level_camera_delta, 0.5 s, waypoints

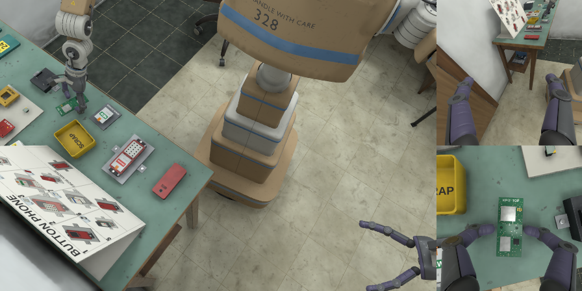R -443 949 566, -33 90 -28, -64 1 77, 47, tips 0 -32 131, 0 32 131. L 403 738 60, -89 45 7, 15 15 98, 126, tips 0 75 146, 0 -74 147. Base. Camera 951, 6 91 41, 100 -7 0

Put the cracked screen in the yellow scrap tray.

R517436481500497500499t500500500i500499500 L500500500500500500500 B500500500
